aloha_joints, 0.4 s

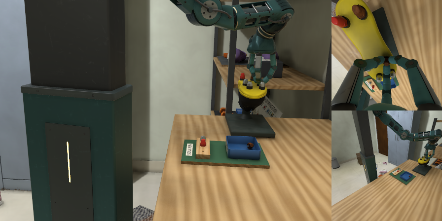R joints 56 46 53 40 -105 80, 427 -397 1007, 3 -4 -100, -63 -78 1, 12, tips 0 -15 152, 12 7 152, -12 7 152. Torso joints 814. Base. Camera -832 -431 1207, 93 28 -25, 29 -96 1
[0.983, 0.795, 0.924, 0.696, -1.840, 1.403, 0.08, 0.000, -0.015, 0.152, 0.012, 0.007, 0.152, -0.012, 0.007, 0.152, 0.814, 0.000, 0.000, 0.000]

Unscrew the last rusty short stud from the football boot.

[0.986, 0.780, 0.957, 0.703, -1.819, 1.460, 0.11, 0.000, -0.018, 0.153, 0.013, 0.008, 0.153, -0.015, 0.008, 0.152, 0.814, 0.000, 0.000, 0.000]
